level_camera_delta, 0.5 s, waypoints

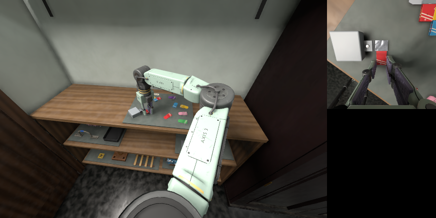R -100 498 536, 1 100 -1, 80 0 61, 24. Camera 526, 0 67 75, 100 0 0

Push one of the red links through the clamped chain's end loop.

R496500505500500500497
